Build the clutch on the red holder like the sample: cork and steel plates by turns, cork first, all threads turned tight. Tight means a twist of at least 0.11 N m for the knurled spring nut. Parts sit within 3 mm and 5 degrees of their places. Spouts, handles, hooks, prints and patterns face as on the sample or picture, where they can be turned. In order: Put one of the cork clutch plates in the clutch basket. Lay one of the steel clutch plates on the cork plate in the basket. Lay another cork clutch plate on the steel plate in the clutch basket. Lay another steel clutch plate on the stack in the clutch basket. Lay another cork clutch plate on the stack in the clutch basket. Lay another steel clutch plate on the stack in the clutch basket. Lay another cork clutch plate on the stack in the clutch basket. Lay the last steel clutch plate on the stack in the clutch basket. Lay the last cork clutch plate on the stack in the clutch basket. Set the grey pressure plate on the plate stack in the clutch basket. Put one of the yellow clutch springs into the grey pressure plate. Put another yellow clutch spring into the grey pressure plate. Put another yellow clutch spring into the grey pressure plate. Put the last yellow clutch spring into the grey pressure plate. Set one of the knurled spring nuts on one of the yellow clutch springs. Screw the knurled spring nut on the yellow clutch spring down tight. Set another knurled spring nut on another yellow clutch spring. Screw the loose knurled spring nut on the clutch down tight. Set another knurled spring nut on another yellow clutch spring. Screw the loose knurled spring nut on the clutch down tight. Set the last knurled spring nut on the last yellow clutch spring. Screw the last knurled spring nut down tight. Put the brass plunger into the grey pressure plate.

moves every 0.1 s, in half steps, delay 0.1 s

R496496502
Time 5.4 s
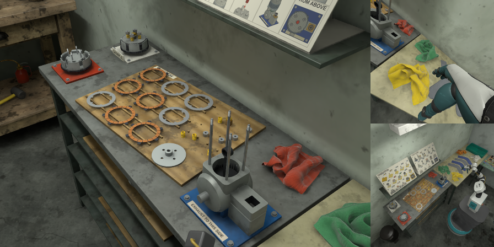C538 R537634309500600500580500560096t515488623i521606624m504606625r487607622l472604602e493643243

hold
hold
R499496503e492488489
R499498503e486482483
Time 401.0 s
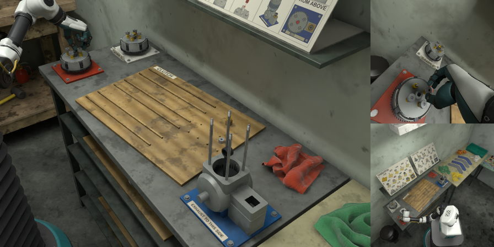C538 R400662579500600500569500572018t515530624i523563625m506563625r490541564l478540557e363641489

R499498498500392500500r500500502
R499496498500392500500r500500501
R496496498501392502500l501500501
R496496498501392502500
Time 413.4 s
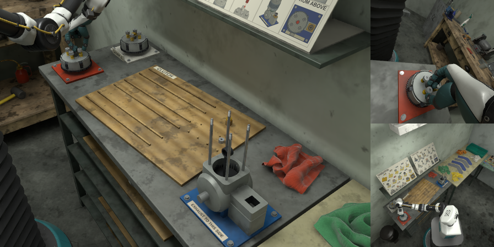C538 R399664580500600500400500499019t515530624i524563625m506563625r490540566l478539560e392619511

hold
hold
R499496498499504498500t500503500i500496500m500495500
R499496498499512498500
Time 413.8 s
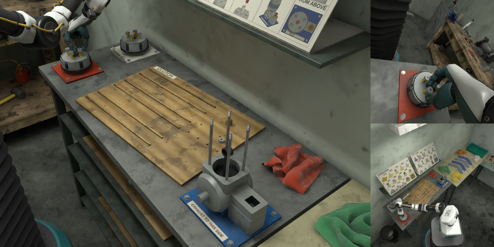C538 R400664579499600500400499498018t515530624i524563625m506563625r490540566l478539560e392617512

R496496498502538499500t500503500i500496500
R498498497502564499500t500500501i500501500m500500499
R499498496500588500500t501507498i499498499m500498499r500500499l501501499
R498498497500602500500t502514496i499495498m500495498r500500497l501500497
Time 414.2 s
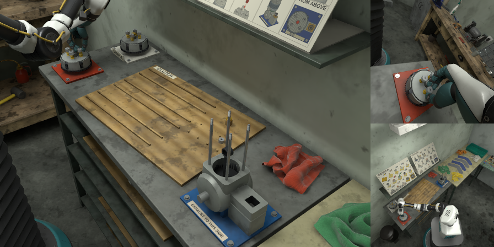C538 R400664580501600500408501538013t515532624i524560625m506559625r490540566l479539559e395626501

R496496498501608502500t502517494i499492497m499493497
R494496499501608502500t502514495m499493497r500500497l501500497
R496496501500608500500t502515495i498491498m499492497r500500497l501500497
R496496501500608500500i498492498m500492497
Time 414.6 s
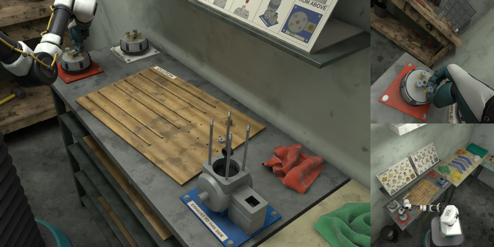C538 R400664579500600500451500587009t515535623i524559624m506558624r490540563l479539556e392635488

R496496501500610500500r500500497l500500498
R497496499500610500500r500500497l500500498
R497496499499608498500
R497496499499610498500r500501497l500501498
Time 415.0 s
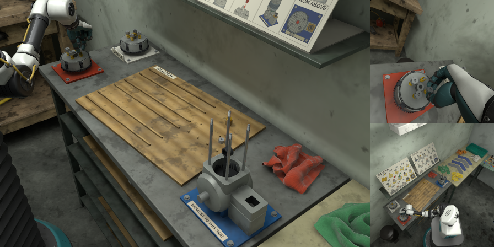C538 R400664579499600501535500593009t515534624i524559625m506558625r490540559l479539553e370642485

R497496499499610498500
R497496499497610499500
R497496499497610499500
R497496499497608499500r499501499l500501499
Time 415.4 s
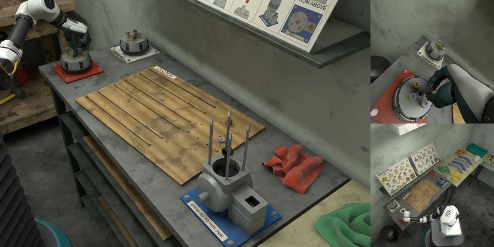C538 R400664579499600501587500550009t515534624i524559625m506557625r490541557l479540552e359640491

R497496499497610499500
R497496499497610499500
R497496499499608498500r500502499l500501500
R497496499500600500500
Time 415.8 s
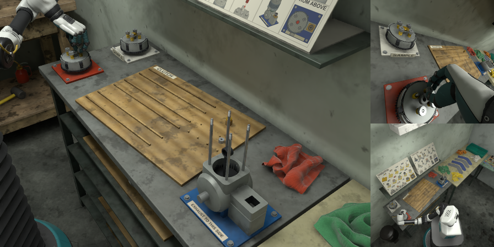C538 R399664579500600500597500475009t515534624i523558625m506557625r490542556l478541551e357630506

R499494498500568500500
R499494498498528501500
hold
hold
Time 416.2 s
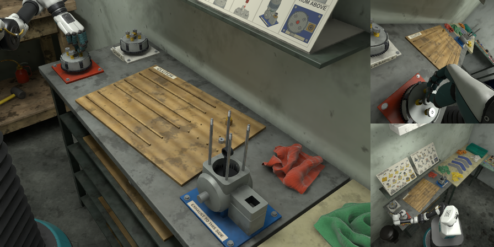C538 R399664580500600500580500440009t515534624i523558625m506557625r490543556l478542551e360620517

R499496498500496500500t501512496i499494498m500495497
R499494498500490500500t500504499i500498499m500498499
R499490498500478500500t500499500i500501500m500501500
R497484499501462502500t500497500i500503500m500503500
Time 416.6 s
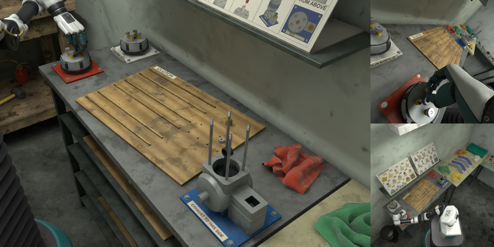C538 R400664579500600500583500444010t515533624i524559625m506558625r490543556l478542551e360621516

R497486499501432502500i500503500m500503500
R496492498500406500500
R497498495501394497500i500502500m500503500r500499502l500499501
R498498497502392499500i500502500r500498506l501498505
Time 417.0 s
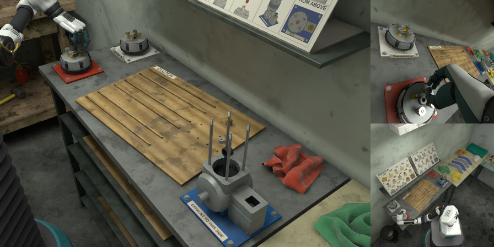C538 R399662580499600500600501493016t515531624i524562625m506561625r490543556l478542551e357630507

R499498498502392499500r500499504l500499504
R499498498502392499500m500501501r500497504l501498506
R499498498499392498500t500499501r500498504
R499496498499392498500
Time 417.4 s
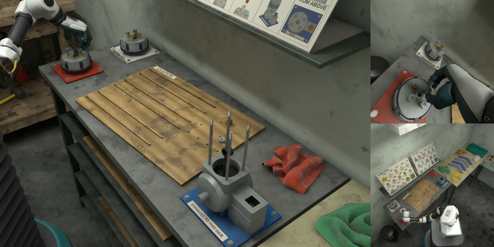C538 R400662579500600500576500564018t515531624i524563625m506563625r490540561l478539557e359639492

R497496499500392500500l500500502
R496498498501392502500r500500502
R496498498501392502500
R496496498500390500500r500501501
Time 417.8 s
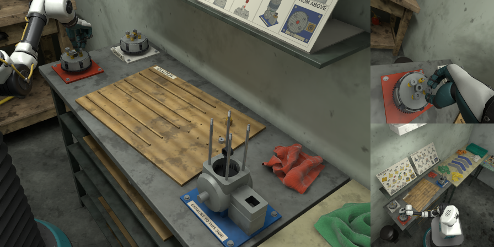C538 R400662579501600500510500599019t515530625i524563625m506563625r490539565l478539559e374642485

R497496499498392501500r500501501
R499498498498392501500
R499496498499392503500
R499496498498390501500
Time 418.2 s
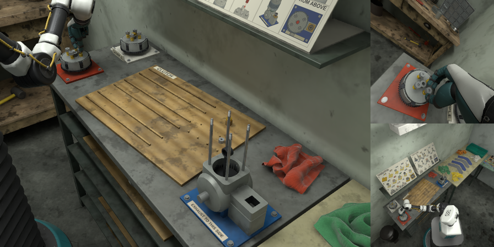C538 R399662579501600500438500578019t515530625i524563625m506563625r490540566l478539559e392636488

R499496498498392501500
R497496499498396501500
R497500499498418501500
R496504498500444500500
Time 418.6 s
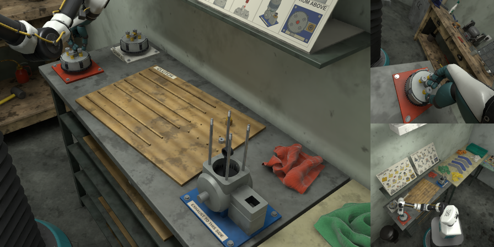C538 R400663580500600500401500516019t515530625i524563625m506563625r490540566l478539559e394623505

R497504495500472500500
hold
hold
hold
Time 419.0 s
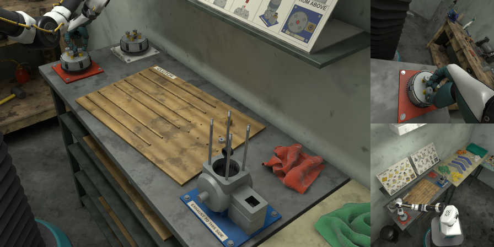C538 R399664579500600500400500498019t515530625i524563625m506563625r490540566l478539559e391618512

R499496498500504500500t500506500i500496501m500495500
R499496498500512500500
R499498498500538500500t500506500i500495500m500495500
R498498497500564500500t501504498i500499499m500499499
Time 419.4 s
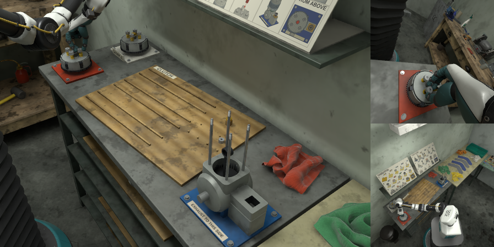C538 R400664580500600500400500504013t514532625i524561626m506559626r490540566l478539559e392618511

R498498497500588500500t501510496i499497498m500497498r500500498l501500499
R498498497500600500500t503515495i499495498m500495497r500500497l501500497
R496496498500608500500t503517494i499493497m500493496
R494496499502610499500t504517494i499492497m500493496r500500497
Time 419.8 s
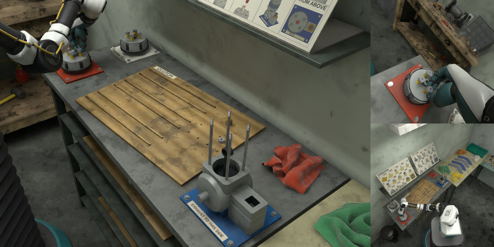C538 R400664579500600499422501562010t514535624i524560625m506559625r490540564l479539558e395629496

R493496500502610499500t504517494i498491497m499492496r500500497l501501498
R494494499503610501500l501501498
R494494499501610502500r500500497l500501498
R496494501500610500500t505518494m500494498l500500498
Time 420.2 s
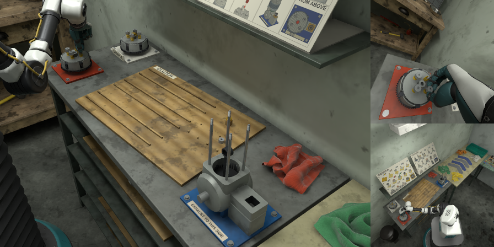C538 R400664579500600500488500599008t513535624i524560625m505557624r490540561l479540555e385640484

R496494501499610498500r500501497l500500498
R496496501501608497500
R497496502501610497500r500501498l500501498
R497496502499610498500
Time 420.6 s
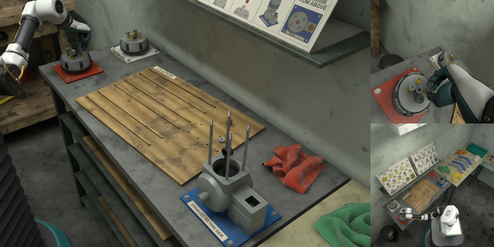C538 R400664579499600500561500579008t513535624i524560625m506557624r490541558l479540553e365642487

R497494502499610498500
R498496504499608498500t505517494r499501499l500501499
R498496504499610498500
R499494503499610498500
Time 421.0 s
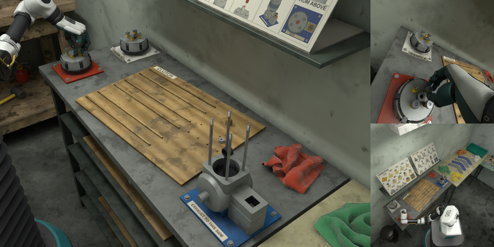C538 R399664579499600500599501514008t513535624i524560625m506557624r490542557l478541551e356636498

R499494503499610498500r500502499
R501494502499604498500
R500494500499568498500
R502494499500526500500
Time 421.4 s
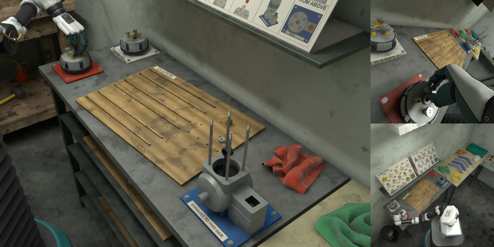C538 R399664579500600500581500442008t513535624i524560625m506557624r490543556l478542551e359621516

R502494499500506500500
hold
hold
R502494499500496500500t504513496i499493498m500496498
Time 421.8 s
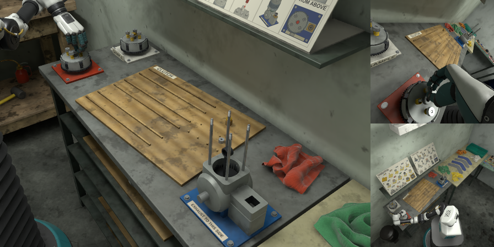C538 R399664579500600500580500440008t513535624i524560625m506557624r490543556l478542551e360620517

R502492499500490500500t502505499i500498499m500499499
R502488499502478499500t500499500i500501500m500501500
R500484500502462499500t500497500i500503500m500503500
R500484500502432499500i500503500m500503500
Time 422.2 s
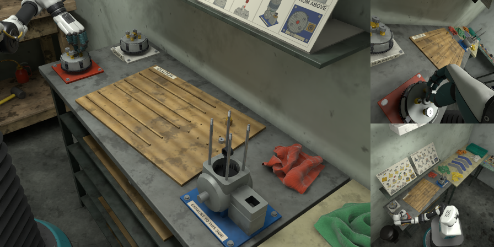C538 R399663579500600500586500449012t513533624i524561625m505558625r490543556l478542551e359622515

R497490499500408500500
R497498495499396498500t500498500m500503500r500499502l500499501
R498496497501392497500t501499500r500498506l501498505
R499496498501392497500t501499500m501502501r500498504l500499504
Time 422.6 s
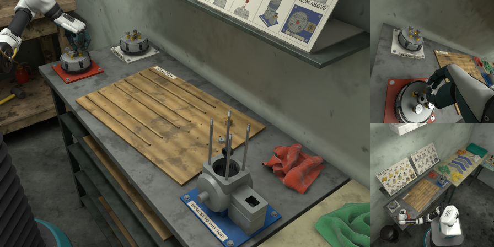C538 R399662579499600500599501512016t513531624i524563625m505562624r490543557l478541551e356633503

R499496498502392499500r500497504l501498504
R499498498500390500500t501499500r500498504l501498503
R499498498500392500500
R497496499500392500500l500500502
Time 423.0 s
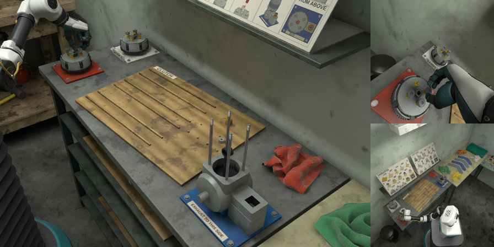C538 R400662580500600500563500578018t515530624i524563625m506563625r490539563l479538557e361641490

R497496499500390500500r500500502
R496498498500392500500m500501500l500500501
R498498497500392500500l500500501
R499496498499392503500r500501501l500500501
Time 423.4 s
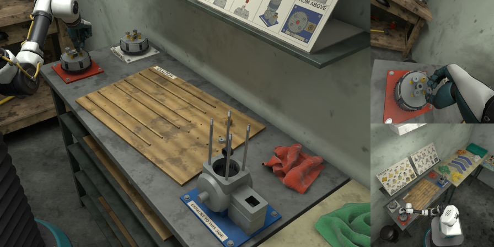C538 R399662579501600500491500600019t515530624i524563625m506564625r490539565l479538558e379641484

R499496498499390503500
R499496498498392501500
R499496498498392501500
R500496500498392501500
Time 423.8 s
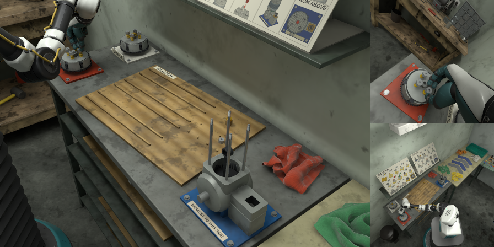C538 R400662579501600500424501565019t515530624i524563625m506564625r490540566l478539559e394633491

R497496499500394500500
R496500498501418502500
R496504498500446500500
R499504496500472500500
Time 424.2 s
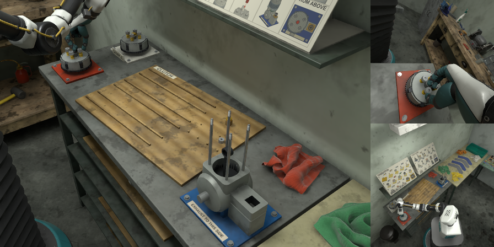C538 R399663580500600500400500506019t515530624i524563625m506564625r490540566l478539559e393620509

hold
hold
hold
R496496498499504498500t500504500i500496500m500495500
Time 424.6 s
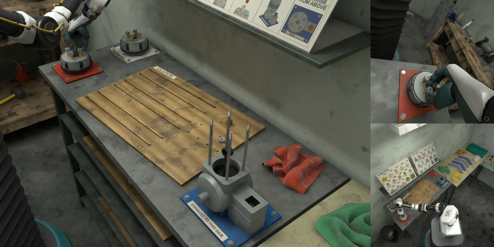C538 R400664579500600500400500498019t515530624i524563625m506564625r490540566l478539559e392618512

R497496499499512498500
R497498499500536500500t500504500i500496500m500494500
R498498497500564500500t500501500i499500500m500499500
R498498497500588500500t501508498i499498499m500498498r500500499l501501499
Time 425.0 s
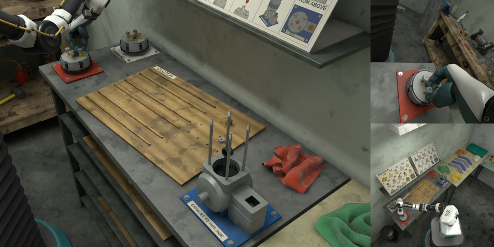C538 R400664580500600500401500515012t515532625i524560625m507559626r490540566l478539559e393620509

R498498497500602500500t502515495i499495498m499495497r500500497l501501497
R498496497501608502500t503517494i499492497m499493496
R496496498503610501500r500500497
R494496499502610499500t503515495i498491497m500492497r500500497l500500498
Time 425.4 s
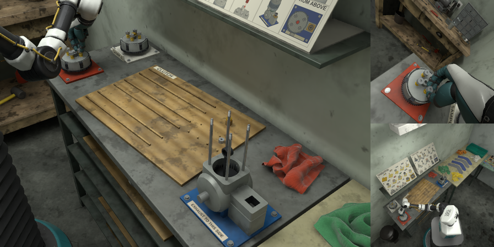C538 R400664579500600500443500583009t515535623i524560625m506558624r490540563l479540556e393635488

R496496501500608500500l500500498
R496496501500608500500r500500497l500501498
R496496501500610500500r500500497l500501498
R496496501499610498500
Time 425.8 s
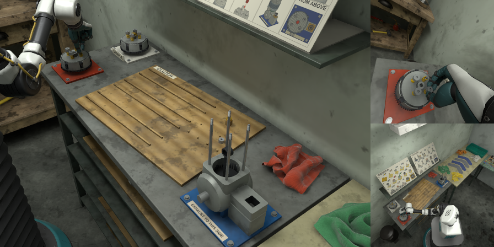C538 R400664579499600500507500600009t515535624i524559625m506558625r490540560l479540554e381641483

R496496501499610498500r500501497l500501498
R497496499499610498500
R498496501499610498500
R498496501497608499500
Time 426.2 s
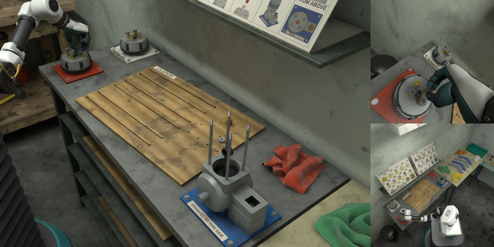C538 R400664579499600501576500566009t515535624i524559625m506558625r490541557l478541552e362641489

R498496501497608499500t502516494r499501499l500501499
R498496501497610499500
R498496501497610499500
R498494501497610499500
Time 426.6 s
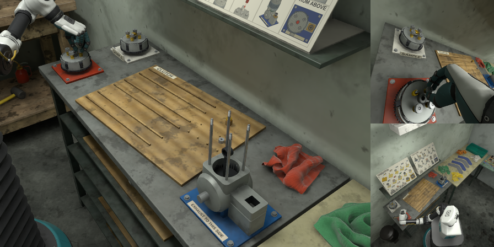C538 R399664579499600501600501495009t515534624i524559625m506557625r490542556l478542551e356634502

R497494499497602499500
R499494498499566498500
hold
hold
